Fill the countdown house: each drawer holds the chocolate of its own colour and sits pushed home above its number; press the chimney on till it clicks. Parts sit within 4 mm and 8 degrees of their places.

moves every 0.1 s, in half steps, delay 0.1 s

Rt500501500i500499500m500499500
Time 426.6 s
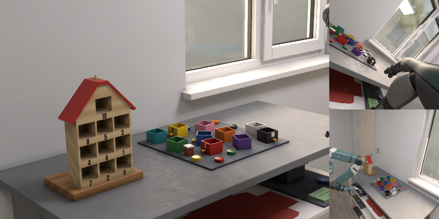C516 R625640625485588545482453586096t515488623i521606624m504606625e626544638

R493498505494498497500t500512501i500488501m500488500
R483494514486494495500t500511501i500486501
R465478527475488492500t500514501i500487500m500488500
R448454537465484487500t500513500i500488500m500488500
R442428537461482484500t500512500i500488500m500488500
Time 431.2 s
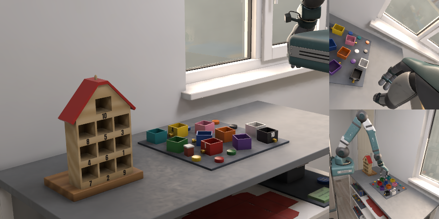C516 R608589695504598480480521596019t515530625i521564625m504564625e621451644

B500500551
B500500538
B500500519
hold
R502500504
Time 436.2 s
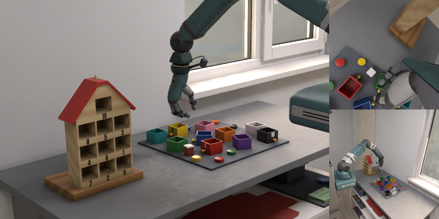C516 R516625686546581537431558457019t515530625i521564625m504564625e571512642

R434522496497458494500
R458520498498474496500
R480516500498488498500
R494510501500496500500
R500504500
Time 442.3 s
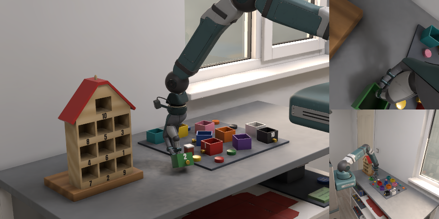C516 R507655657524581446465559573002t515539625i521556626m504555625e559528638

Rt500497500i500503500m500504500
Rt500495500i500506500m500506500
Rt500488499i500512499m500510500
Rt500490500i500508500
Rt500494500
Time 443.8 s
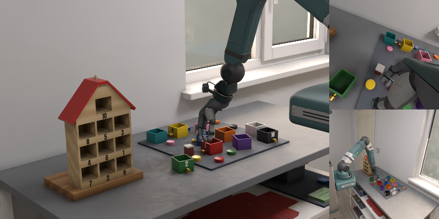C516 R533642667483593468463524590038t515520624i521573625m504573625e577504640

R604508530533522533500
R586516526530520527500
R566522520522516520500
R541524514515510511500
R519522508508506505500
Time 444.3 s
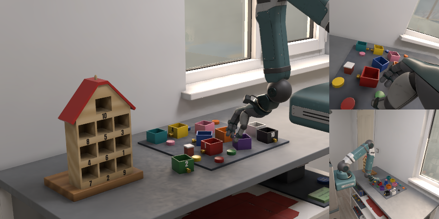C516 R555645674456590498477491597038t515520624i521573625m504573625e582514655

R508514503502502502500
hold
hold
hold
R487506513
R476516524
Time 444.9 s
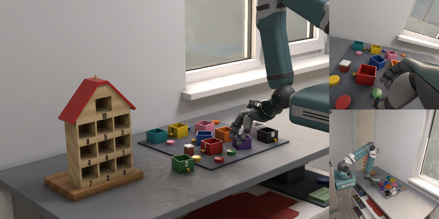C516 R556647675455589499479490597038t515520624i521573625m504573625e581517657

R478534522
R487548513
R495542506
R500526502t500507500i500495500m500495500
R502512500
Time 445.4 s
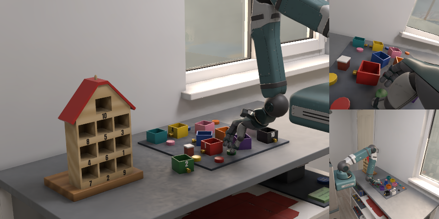C516 R552656679455589499478490597038t515520624i521573625m504573625e578525660

Ri500495500m500495500
Rt500501500i500499500m500499500
R500500500t501505499i500497500m500498500
Ri500497499
R500498500
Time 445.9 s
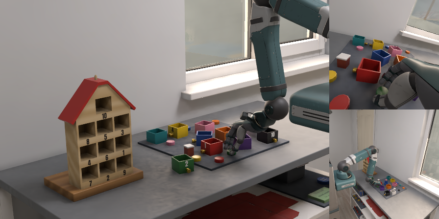C516 R552657679455589499478490597026t515527624i521568625m504568625e577527661

R498482496500498500500t499502499m500497499
R497464486500496500500
R490450453500490500500t499502500
R481446420500480500500
R469456399500474500500
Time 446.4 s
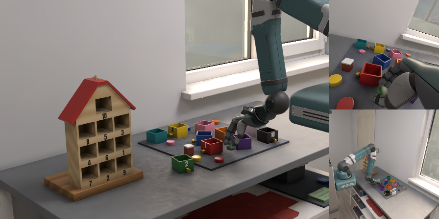C516 R551649672455589497473490596023t515528624i521565624m504568625e577517653

R456468393500470500500t500504499i500499500
R430480413500468500500
R404488437500470500500t500504499
R385496467498476500500
R378500490498482500500
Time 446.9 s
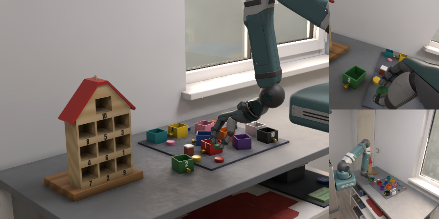C516 R533643650458590485448490585022t515529624i521564624m504568625e568512636

R391506502500488502500
R413512504500492502500
R445516503
R474516502500498500500
R490508501
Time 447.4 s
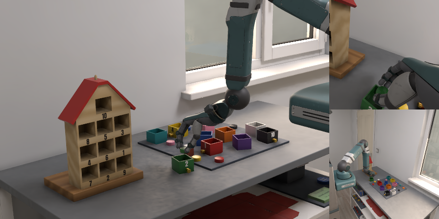C516 R511645650460590481441490580022t515529624i521564624m504568625e563516633

hold
R500500500
hold
R500502500
R502506500
R502512500
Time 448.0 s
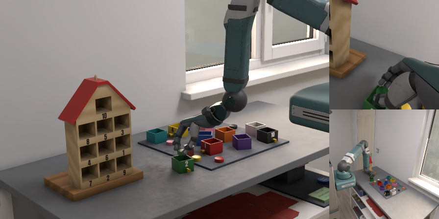C516 R510646650460590481441490580022t515529624i521564624m504568625e563516633

R500512500
R500510500t499502499
Rt500501500m500499500
Rt500499500i500501500m500501500
Rt500497500i500504500m500503500
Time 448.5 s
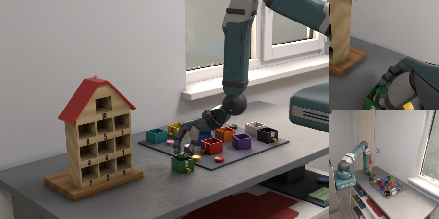C516 R510649650460590481441490580023t515528624i521564624m504568626e562519634

Rt500495500i500506500m500505500
Rt500493500i500506501m500505500
Ri500505501m500503500
hold
R502500500t500494500i500506500m500504500
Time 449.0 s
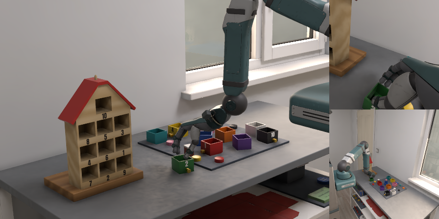C516 R510649650460590481441490580037t515521624i521572625m504574626e562519634

R512498501500502500500t500488500i500512500m500510500
R522494504
R522494504500502500500
R516496504500502500500
R510500503
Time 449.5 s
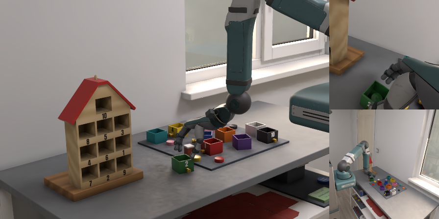C516 R514648651459590482442490581058t515510624i521583625m504583626e563518635

hold
R500500500
hold
R498498502
R489498511500502500500
R478500520
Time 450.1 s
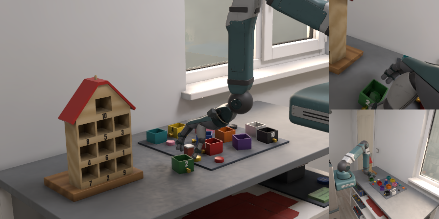C516 R514648652459590482443490581060t515509624i521584625m504584626e563517635

R467504531500502500500
R460510536500504500500
R471524529
R484534517
R495532508
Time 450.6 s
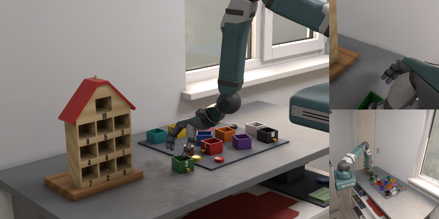C516 R506652659459590483445490583060t515509624i521584625m504584626e561523638

R500520504
R502510502
hold
hold
hold
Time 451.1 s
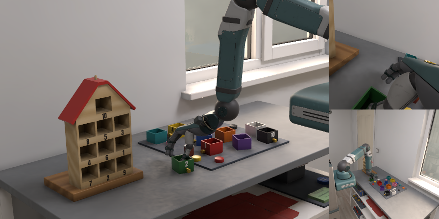C516 R506655659459590483445490583060t516509624i521584625m504584626e560526639

R496500498
R494500495
R494500497500498500500
R496500498t499500501
hold
R500498500
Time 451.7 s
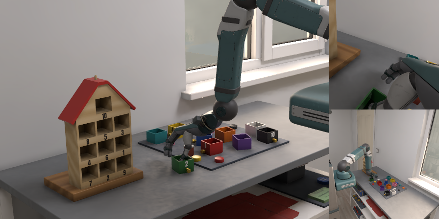C516 R505655659459590483444490582060t515509624i521584625m504584626e560526638

R502490500t499500500
R504478500
R513464493
R522458484
R535474473500498500500
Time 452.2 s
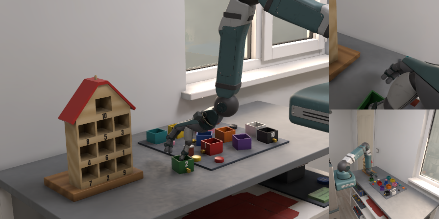C516 R506649657459590483444490582060t515509625i521584625m504584626e563519636

R541492466t501500500
R533500471500498500500
R520502482
R509502491
R502502496
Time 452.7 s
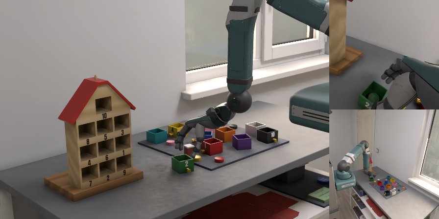C516 R515647651459590482443490581060t515509625i521584625m504584626e563517635

hold
hold
R498478498504494498500
R498452498510488497500
R498426496519482494500
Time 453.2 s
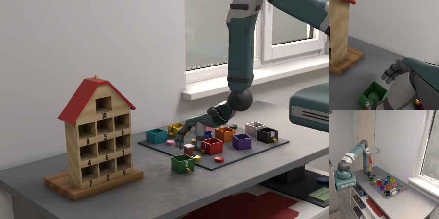C516 R514643651461591484439488579060t515509625i521584625m504584626e566513633

R499408494527474491500
R497400492531468487500
R495402489536464485500
R495412487540460486500
R495426485544458486500
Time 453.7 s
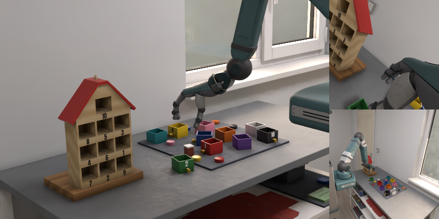C516 R514620650473596501420477555060t515509625i521584625m504584626e579495625

R495450485548454484500
R497476486550454483500
R495506485550454485500
R495534485552454485500
R497562488549456487500
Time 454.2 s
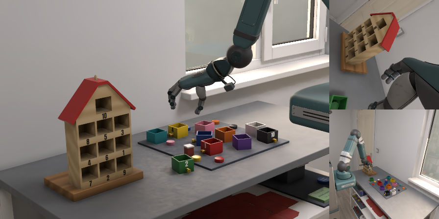C516 R514614647479590539403478498060t515509625i521584625m504584626e584490618

R499580488547460488500
R499594488543464490500
R499600490537468489500
R501606492533474491500
R501606494527480494500
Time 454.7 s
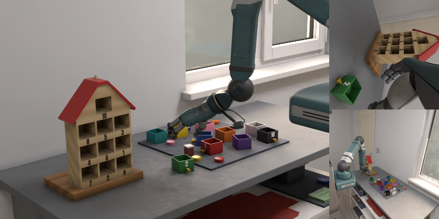C516 R513635646472574561407494464060t515509625i521584625m504584626e567506622

R501596494516488498500
R500580496508494499500
R502554496
R502532498t500503500i500495500m500495500
R500514498
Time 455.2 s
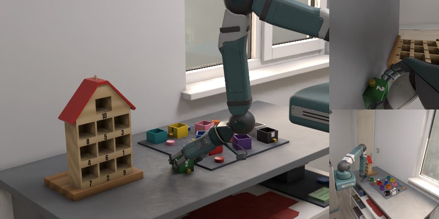C516 R513657645468567566410500456058t515510625i521583625m504583626e553530626

Rt500503500i500495500m500495500
Rt500504500i500495500m500494500
Ri500495500m500494500
R500500500t500499500i500495500m500499500
Rt500503499i500499500m500499499
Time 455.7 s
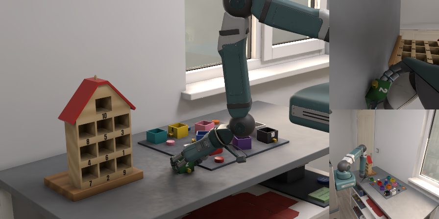C516 R513658645468568566410500456049t516512625i521576625m504576626e552531626

Rt500509499i500497500m500498499
Rt500515498i499494499m501496499
Ri499493499
Rt501514498i500490498m500493498
hold
